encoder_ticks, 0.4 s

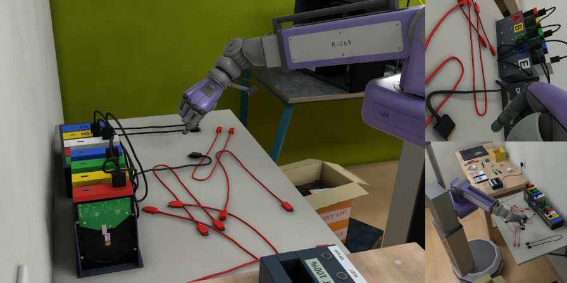R joints 73 74 32 50 -66 -131, 342 -478 82, 28 -39 -88, 85 52 4, 12, tips 15 26 122, 15 69 123, 7 37 87, -9 31 79, -18 32 70. Torso joints 705. Base. Camera 971 518 604, -52 -74 -43, -82 57 2
2873,2885,32,2620,1295,552,12,15,26,122,15,69,123,7,37,87,-9,31,79,-18,32,70,705,0,0,2048

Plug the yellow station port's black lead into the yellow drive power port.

2907,2802,10,2731,1315,351,12,15,26,122,15,69,123,6,36,87,-9,31,77,-18,33,70,705,0,0,2048
